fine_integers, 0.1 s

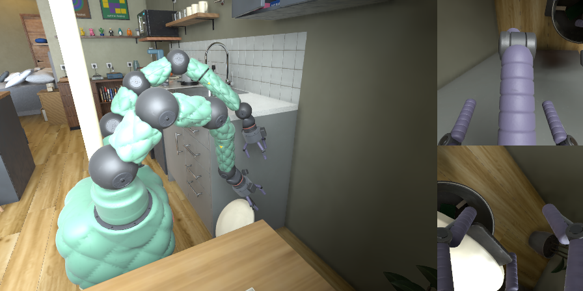R 589 21 556, 61 -4 -79, 79 -5 61, 84. L 658 121 739, 36 -8 -93, -84 -46 -29, 102. Camera 90 -777 1227, 33 86 -38, 93 -37 -2
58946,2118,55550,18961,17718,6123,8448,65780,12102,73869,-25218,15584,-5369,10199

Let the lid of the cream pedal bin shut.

58953,2092,55685,18889,17807,6142,10157,65776,12097,73874,-25216,15583,-5368,10200
